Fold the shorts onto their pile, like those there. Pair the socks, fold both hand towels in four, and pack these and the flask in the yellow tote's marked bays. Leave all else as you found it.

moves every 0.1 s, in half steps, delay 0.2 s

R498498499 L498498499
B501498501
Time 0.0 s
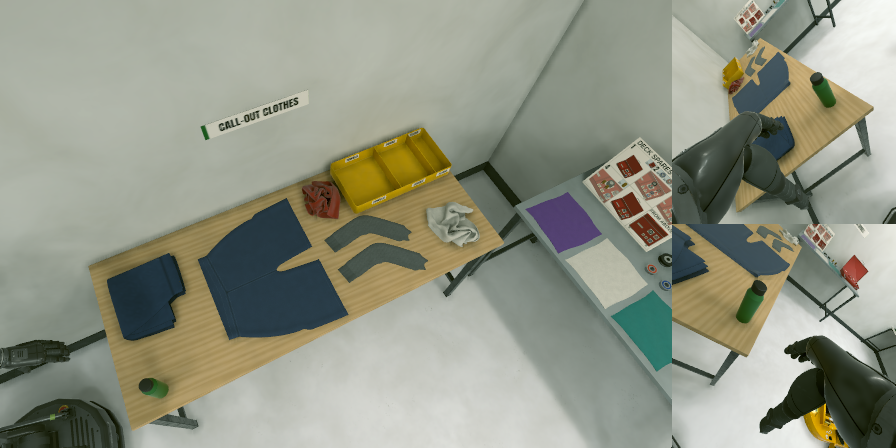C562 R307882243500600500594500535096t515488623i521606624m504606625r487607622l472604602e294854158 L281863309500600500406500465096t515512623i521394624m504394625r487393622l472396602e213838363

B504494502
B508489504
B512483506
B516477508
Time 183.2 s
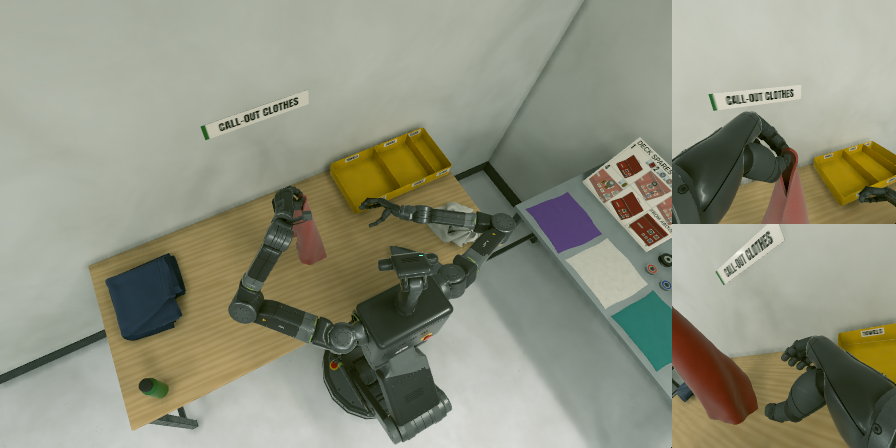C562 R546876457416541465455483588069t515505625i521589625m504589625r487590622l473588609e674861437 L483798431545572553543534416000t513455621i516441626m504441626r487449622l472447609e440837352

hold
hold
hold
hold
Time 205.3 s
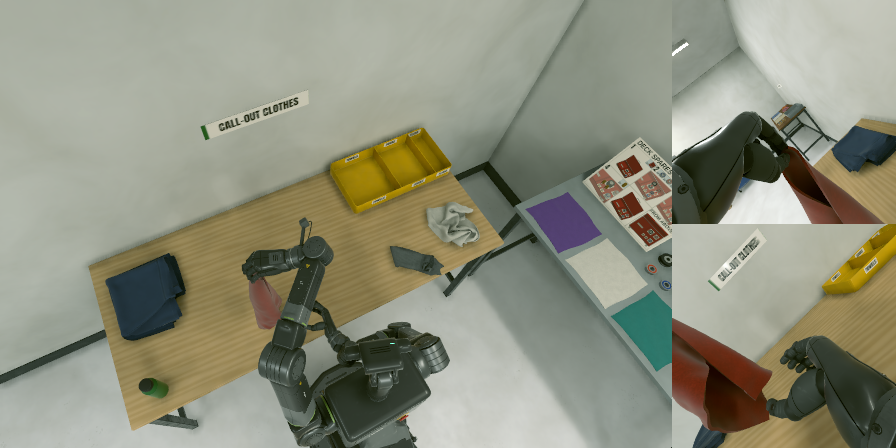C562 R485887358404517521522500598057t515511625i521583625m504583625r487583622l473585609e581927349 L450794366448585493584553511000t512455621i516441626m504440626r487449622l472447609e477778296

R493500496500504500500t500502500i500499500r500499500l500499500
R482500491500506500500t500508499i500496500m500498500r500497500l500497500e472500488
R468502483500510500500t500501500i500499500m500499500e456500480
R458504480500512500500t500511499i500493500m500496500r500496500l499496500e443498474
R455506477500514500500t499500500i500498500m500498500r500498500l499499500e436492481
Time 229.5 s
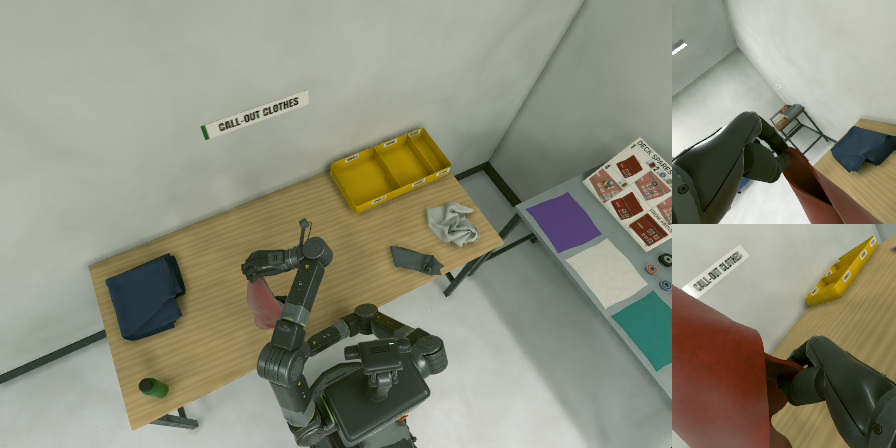C562 R457890372416520551552499586000t515547620i517559625m503556624r487553622l472555610e548905362 L450795366448585495585552508000t512455621i516441626m504441626r487449622l472447609e476778295

R552478534497480483500e567494551 L497512501503522495500
R557474538498478482500 L496514499503524495500
R557472538499478483500t505527484m502492497r500499500l500499500 L496516499503526495500
R557470540501478481500i504477490 L497516501503526495500
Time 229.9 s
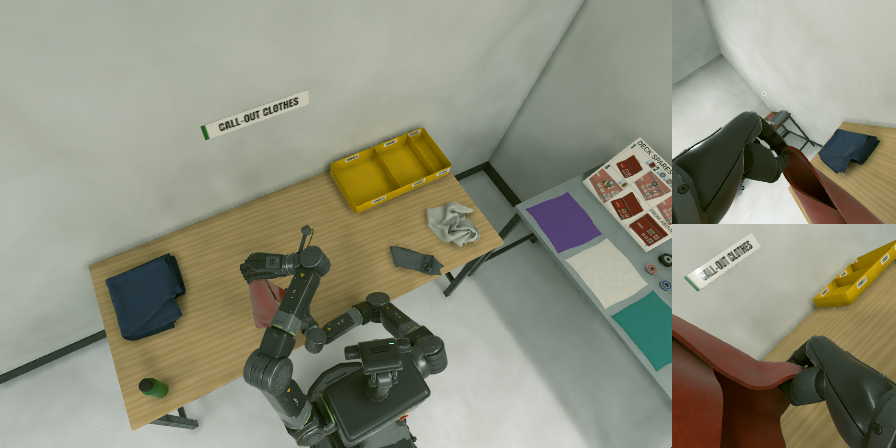C562 R469885379412532536536494593000t515547621i516559625m503556624r487553622l472555610e561903373 L449798367451587507587549493000t512455621i516441626m504441626r487449622l472447609e467778290

R556470539499478480500e577468551 L497518501504526493500
R556468539501478481500t504528484e576460548 L496520502503526492500
R555466537503480481500m500491496e572458543 L495522504503526492500e446520476
R553464535503482481500r500499500l500499500e568456535 L495526504504528491500e437530482
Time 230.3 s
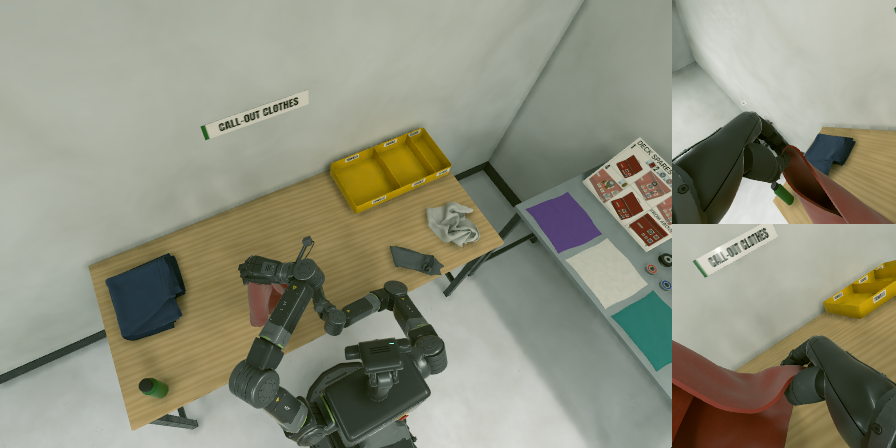C562 R479880387413543524522490597000t518547621i520559626m505555624r487552622l472554610e577897383 L448802368456589516586546480000t513455621i516441626m504441626r487449622l472447609e458780283

R551464536503484481500i499475489e566454531 L494528506504528491500e437532482
R549462538503484481500t502528483e566450527 L492530504504528491500i504523490e438538485
R549462538504484479500e565448522 L494532506504528491500e437542490
R551460536504484479500m501494497r500499500l500499500e565448517 L494534506503526488500e442542486
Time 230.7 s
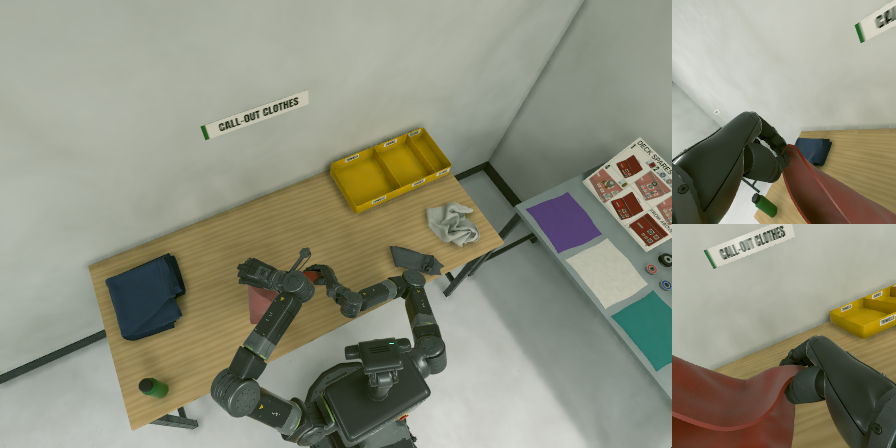C562 R491873395418556513506485599000t519548621i522560626m504552623r487551622l472553610e592887390 L447809370468591527583541461000t513455621i516441626m504441626r487449622l472447609e445787279

R551458536503484481500e563446513 L493534507502526489500i504523490
R549458535503484481500 L493536507504528491500
R547456534503484481500 L494536506504528491500
R547456534504484479500 L492536504504528491500
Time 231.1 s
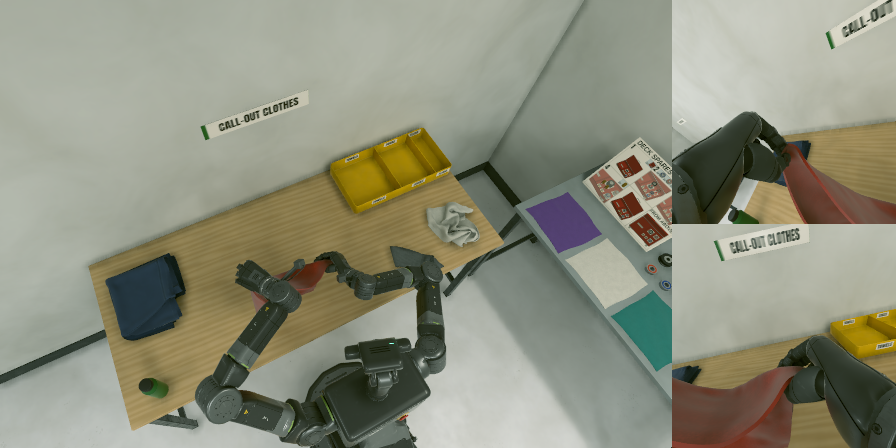C562 R500866402425566507494483598000t520548621i522560626m505552623r487550622l473553610e605876393 L446816372479592534577537448000t515455621i519441626m504441626r487449622l472447609e434795276

R547456531507484478500 L494536506502528489500t505471483
R545454530510486478500 L494536506501526491500
R543452529513486477500 L494538506501526491500
R543452529514486476500 L494538506499528490500m501514494
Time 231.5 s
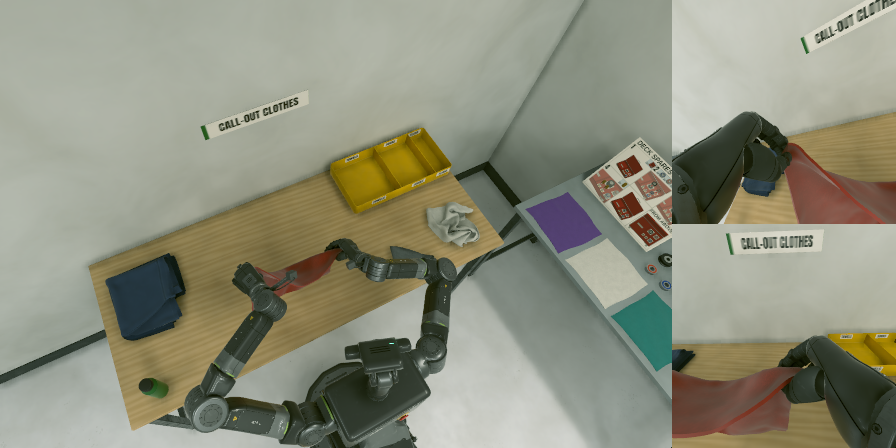C562 R510857409436577503480480596000t520548621i522560626m505552623r487550622l473552610e614866394 L445825374493592538568533434000t515455621i520441626m504441626r487449622l472447609e426805272

R544452527514486476500 L494540506499528490500
R543450526513486477500 L496540507501526491500e478536483
R539452524512486479500 L497538505501524491500
R534458520512488482500 L498532503500522493500t504470483
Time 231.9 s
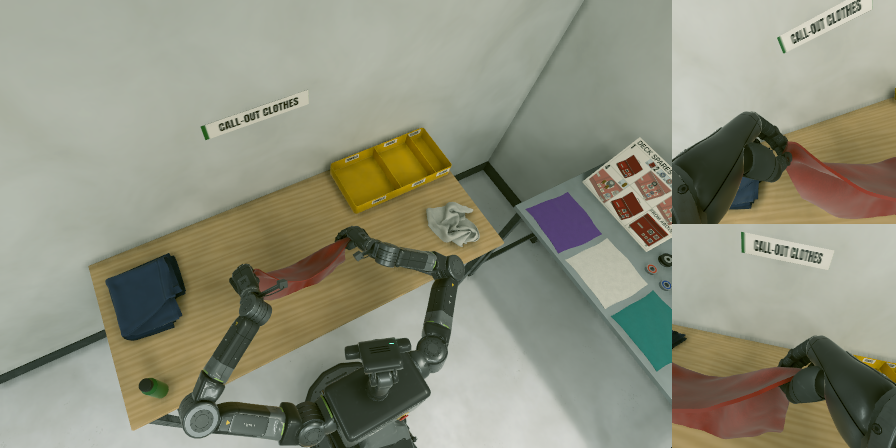C562 R520848415450587505466476591000t520548621i522560626m505552623r487550622l473552610e618858393 L444834376507592538555528422000t516455621i520441626m505442626r487449622l472447609e420814268

R528466516511490483500 L496528502499518494500
R519472511508494488500 L497520501501514496500i499524489
R511484505504496493500 L500510500r500501500l500501500
R506494499 Lm499514493
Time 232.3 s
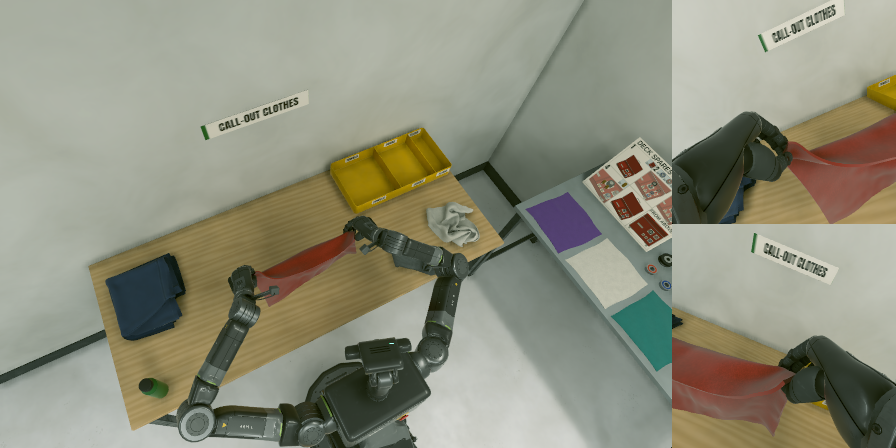C562 R526840419461592508456474586000t520549621i522560626m505552623r487550622l473552610e618852393 L443840377516592536545526414000t518455622i523441626m505441627r487449622l472447609e417819266

R504496498500500500500
Lm500515493
Lt501470482
Lt504475484i494524489r500501500l501501500
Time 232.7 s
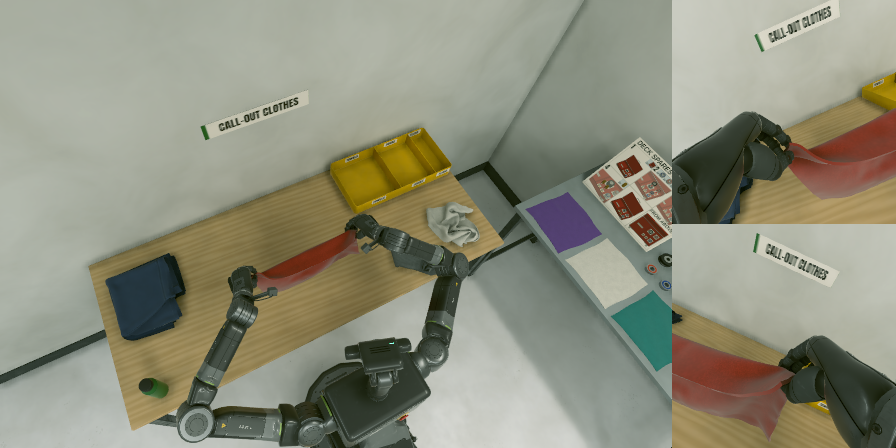C562 R527840420461592508456474586000t520549621i522560626m505552623r487550622l473552610e618852393 L444840377516592536545526414000t516448619i526442626m504452622r487450622l472448609e417820266

R499498497 Lt504476485
hold
hold
hold
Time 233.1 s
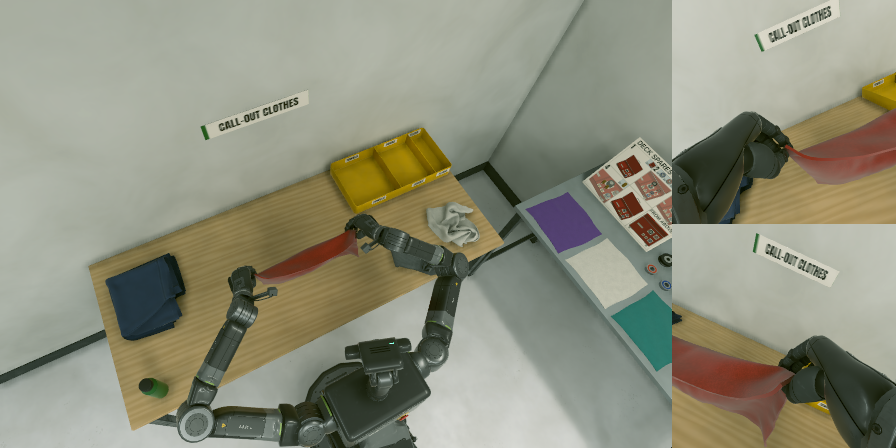C562 R526840419461592508456474586000t520549621i522560626m505552623r487550622l473552610e618852393 L444840377516592536545526414000t514448619i522442626m504451622r487451622l473449609e417820266

hold
hold
hold
hold
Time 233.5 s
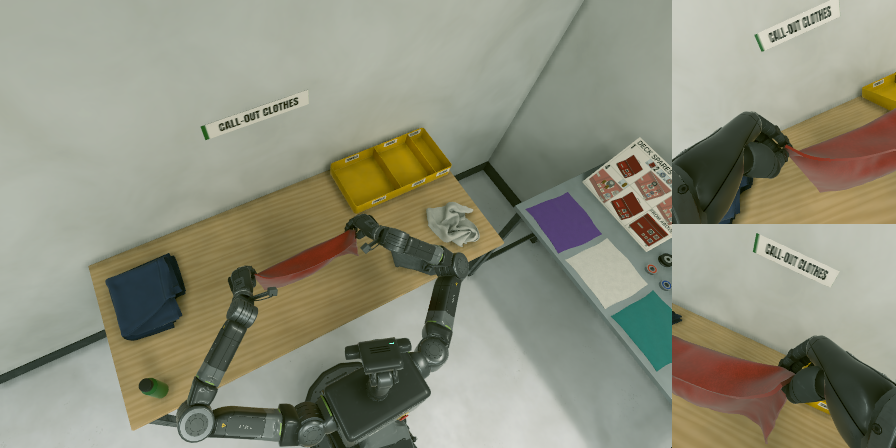C562 R526840419461592508456474586000t520549621i522560626m505552623r487550622l473552610e618852393 L444840377516592536545526414000t514448619i522442626m504451622r487451622l473449609e417820266

R501498498
hold
hold
B500493500
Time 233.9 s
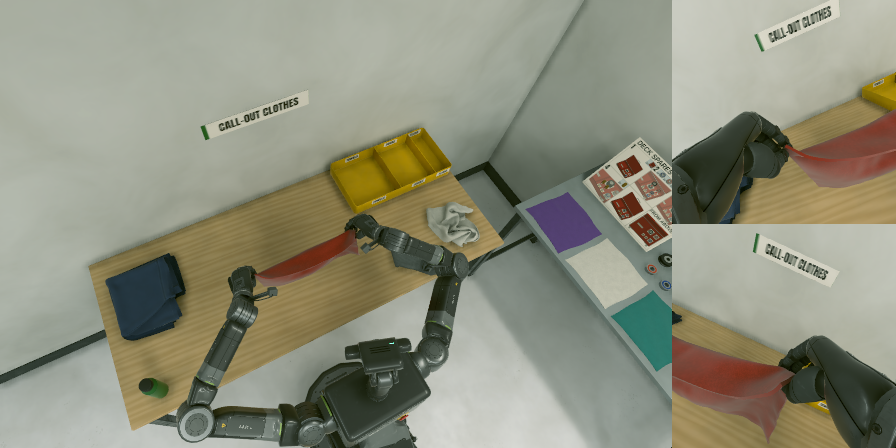C562 R526840420461592508456474586000t520549621i522560626m505552623r487550622l473552610e618852393 L444840377516592536545526414000t514448619i522442626m504451622r487451622l473449609e417820266

B499480499
B498465499
B497456499
B497452499
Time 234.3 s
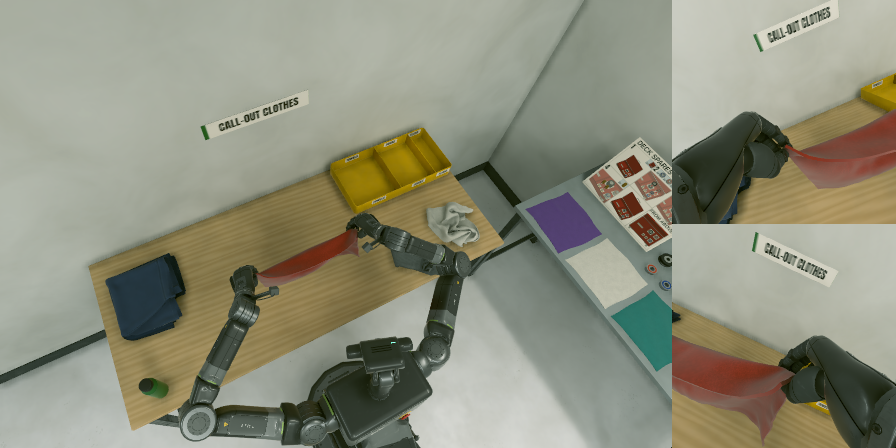C562 R535840423462592508456474586000t520549621i522560626m505552623r487550622l473552610e626852396 L452841381517591537545526414000t514448619i522442626m504451622r487451622l473449609e424819270

B497456499
L490500493500500500500 B498467499
B499482500
hold
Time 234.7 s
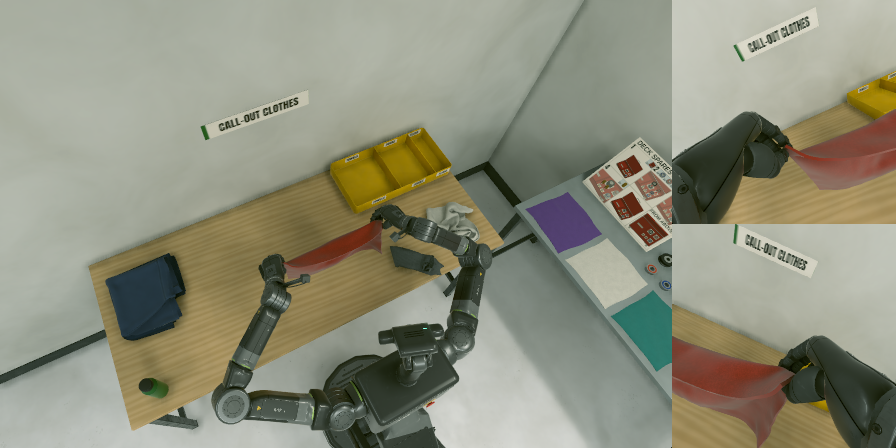C562 R554841432461592508456474586000t520549621i522560626m505552623r487550622l473552610e643852404 L471840389516592536544526414000t514448619i522442626m504451622r487451622l473449609e441820278

hold
hold
hold
hold
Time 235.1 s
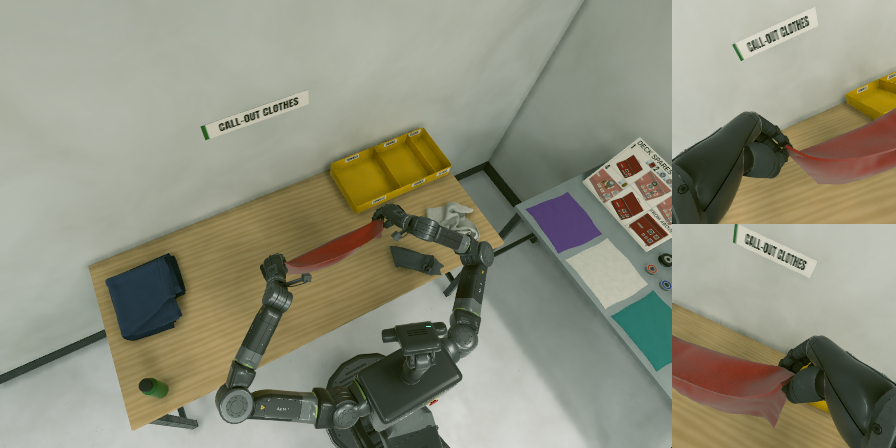C562 R551840430462592508456474586000t520549621i522560626m505552623r487550622l473552610e643852404 L468841388517592536544526414000t514448619i522442626m504451622r487451622l473449609e442820278

hold
hold
hold
hold
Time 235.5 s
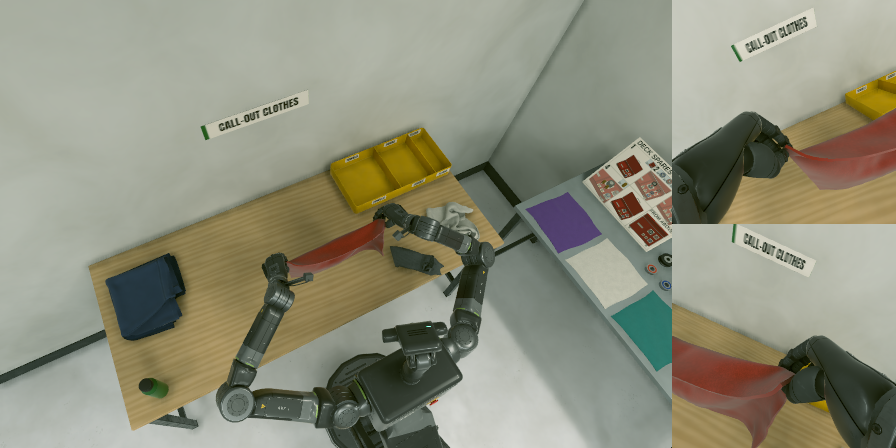C562 R553840431461592508456474586000t520549621i522560626m505552623r487550622l473552610e644852404 L470840388516592536544526414000t514448619i522442626m504451622r487451622l473449609e442820278

hold
hold
hold
hold
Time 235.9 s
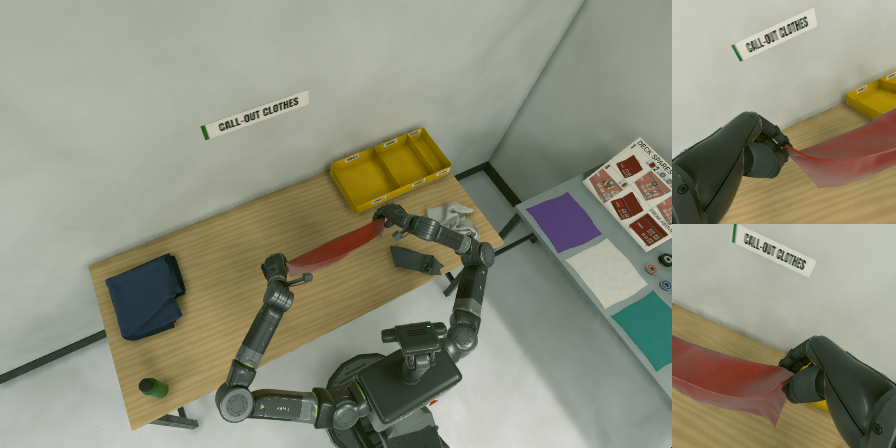C562 R552840431461592508456474586000t520549621i522560626m505552623r487550622l473552610e644852404 L469840388516592536544526414000t514448619i522442626m504451622r487451622l473449609e442820278

R506506487 L506504487
R511514476499500497500 L513514477497500501500
R515522469496500495500 L515522469494498501500
R517528468496500495500 L518528466493498500500
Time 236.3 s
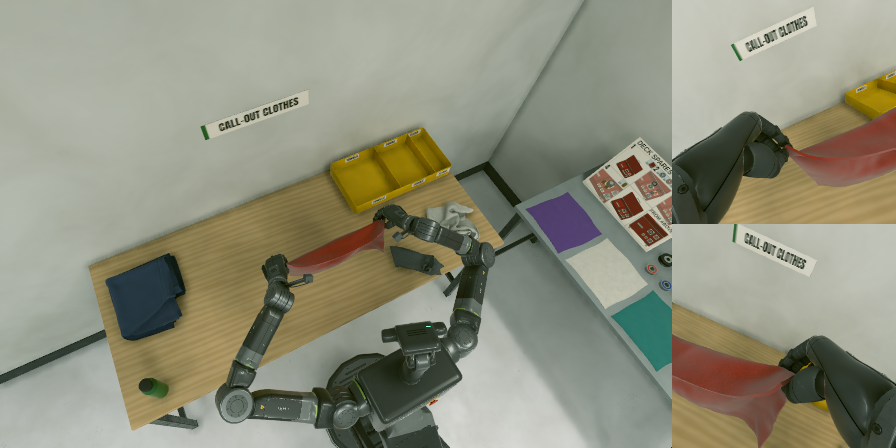C562 R554843428462592508456475586000t520549621i522560626m505552623r487550622l473552610e645852404 L471843385516592535544525414000t514448619i522442626m504451622r487451622l473449609e441820277

R515538469496500495500 L517536468493500500500
R513542473496500492500 L515542474492500502500
R511544481496500492500 L512544482492498502500
R506544487494500494500 L507546490491498499500
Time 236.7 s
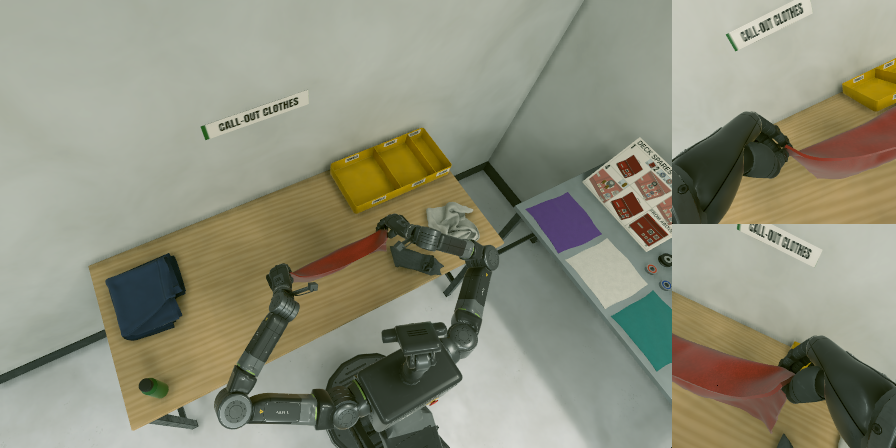C562 R557851422467594505455480587000t520549621i522560626m505552623r487550622l473552610e649855402 L474851379515594530545521413000t514447619i522442626m504451622r487451622l473449609e441823274

R501548498490500493500 L500550500488500497500e499502509
R496550509487500491500 L494550508486500496500
R491550518488500492500 L492548516487500494500
R487544523490500493500 L490544522490500493500
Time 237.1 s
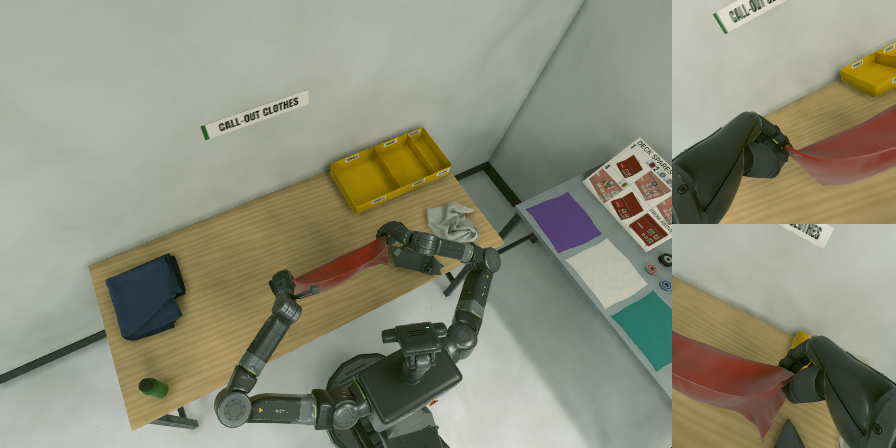C562 R557862422472596498454488588000t520549621i522560626m505552623r487550622l473552610e650859401 L474862380517596522546512412000t514447619i522442626m504451622r487451622l473449609e440824276

R487540527493500496500 L487540527493500496500
R485538531495500497500 L485536531496500499500
R482534534496500499500 L482534534496500499500
R483532537 L480532537
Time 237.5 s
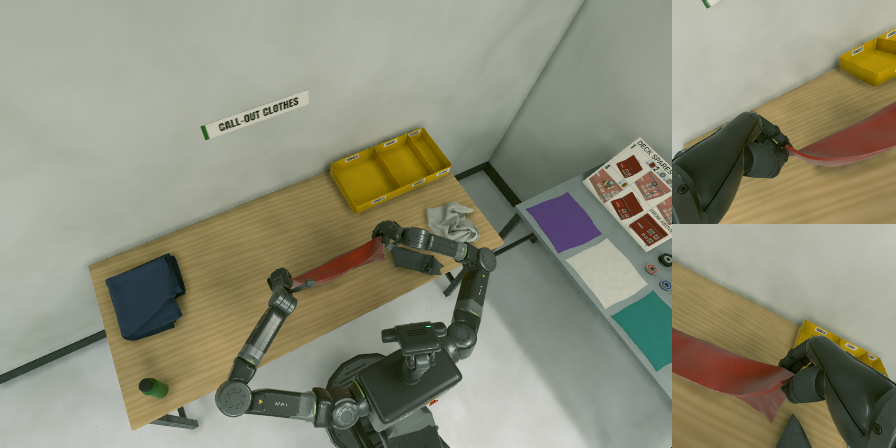C562 R554870428475596493454494589000t520549621i522560626m505552623r487550622l473552610e648862402 L471870385520596517546506411000t514447619i522442626m504451622r487451622l473449609e440826282

R481530540498500499500 L479532539497500498500e505502537
R478528541497500498500 L480530542497500498500
R478528541497500498500e476504508 L480528542
R478530543497500498500 L478530541498500499500
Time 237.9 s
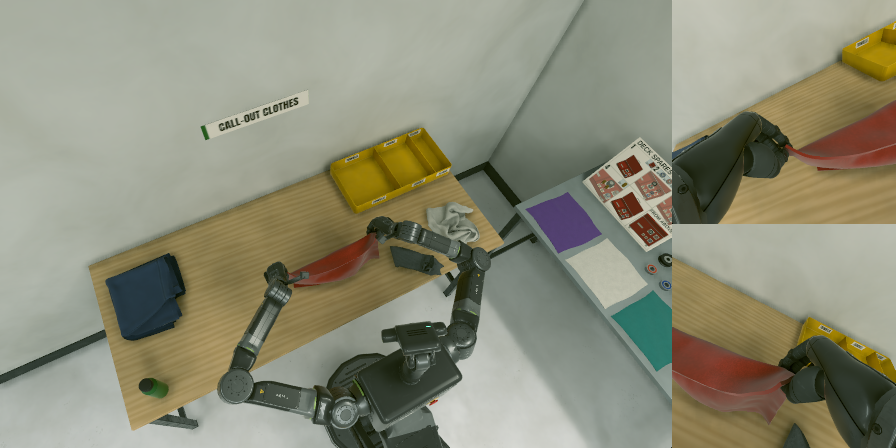C562 R549877436476597491454497589000t520549621i522560626m505552623r487550622l473552610e643865404 L467877394522597514546503411000t514447619i522442626m504451622r487451622l473449609e440827290

R480528542 L478528541497500498500
R479530539498500499500 L481528540
R482532538 L482530538
R483532537 L480532537500498500500
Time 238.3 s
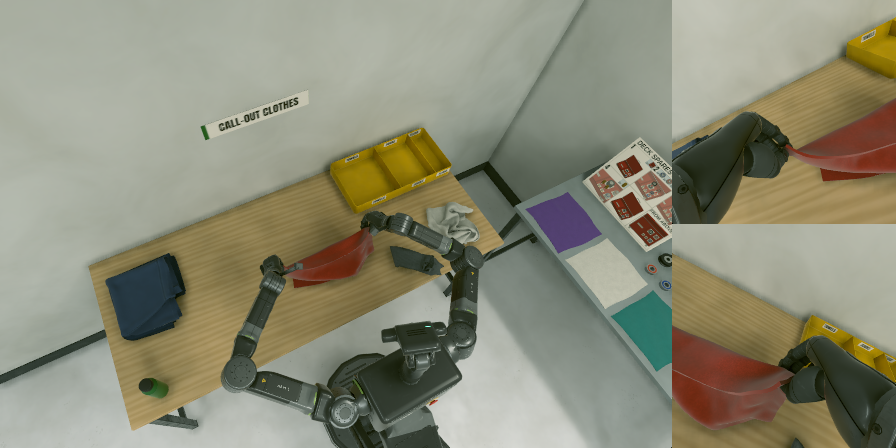C562 R544885446477597488454500589000t520549621i522560626m505552623r487550622l473552610e637867405 L461885404523597512545500411000t514447619i522442626m504451622r487451622l473449609e442829298

R483530537500502500500 L481530536e510510535
R480530537 L481530536
R480530537 L480530537
R483530537 L480532537
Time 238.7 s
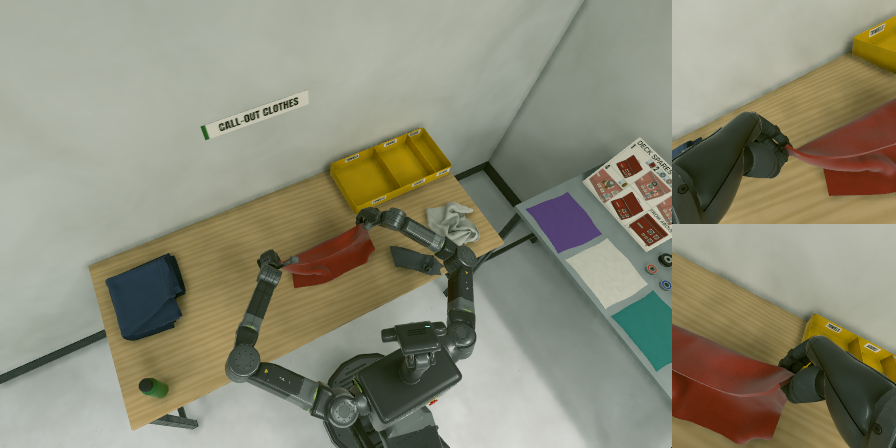C562 R540891454477597488454501589000t520549621i522560626m505552623r487550622l473552610e631869406 L458891411523597512546500411000t514447619i522442626m504451622r487451622l473449609e443832306

R483530537 L482530538
R481530536 L481530536
R482528534 L482528534
R485524531 L485524531
